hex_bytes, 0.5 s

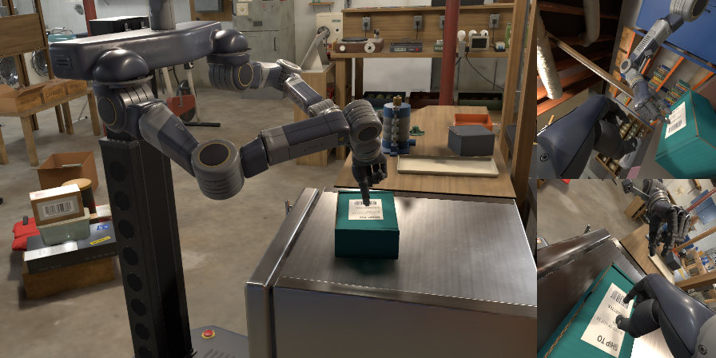R 204 492 1144, 14 99 -4, 16 2 99, 14, tips 16 27 124, 15 67 125, 6 43 74, -10 40 66, -22 39 60. L 214 418 1278, 45 58 -68, 4 75 67, 17, tips 15 -25 124, 15 -69 125, 6 -44 74, -10 -40 66, -21 -39 60. Base. Camera 1438, -2 36 93, 100 5 0

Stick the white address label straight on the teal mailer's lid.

8298448C27E98177FFDE28008008008008008008008008008008008008008008007FC8037EB800800800D36800800800800800800800800800800800800800800800800800800
